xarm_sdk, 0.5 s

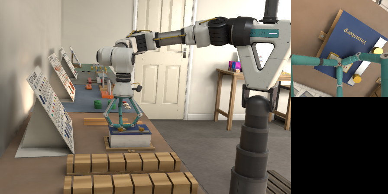R 480 -390 843, 0 1 -100, 71 71 1, 10, tips 0 -11 164, 10 6 166, -10 6 166. Base. Camera 1400 330 1222, -82 -54 -19, -56 82 6
arm.set_servo_cartesian([479.5, -389.5, 843.4, 179.5, -0.1, 135.0])
arm.set_gripper_position(48)
arm.move_thumb(0.0, -11.1, 164.5)
arm.move_index(9.9, 5.5, 165.5)
arm.move_middle(-10.0, 5.8, 165.6)
base.move(0.0, 0.0, 0.0)

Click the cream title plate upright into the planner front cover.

arm.set_servo_cartesian([479.0, -389.0, 832.6, 179.8, -0.3, 135.1])
arm.set_gripper_position(24)
arm.move_thumb(0.0, -10.1, 166.0)
arm.move_index(7.7, 4.0, 165.8)
arm.move_middle(-7.6, 4.6, 165.8)
